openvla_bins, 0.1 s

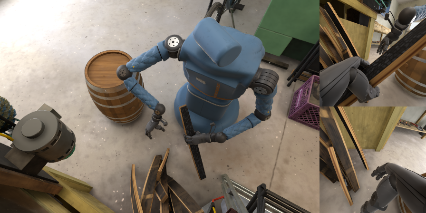R -20 182 1298, 36 55 75, -89 45 10, 83, tips 17 -3 124, 28 97 125, 6 96 125, -17 97 121. L 199 190 1325, -49 -19 85, 82 -44 37, 30, tips 17 -24 121, 26 -73 123, 6 -67 123, -15 -72 121. Camera 1618, -3 -49 -87

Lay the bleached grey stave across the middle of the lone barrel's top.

132 124 122 114 132 126 221 128 128 128 128 128 128 128 128 128 128 128 128 129 123 112 135 121 125 40 128 128 128 128 128 128 128 128 128 128 128 128
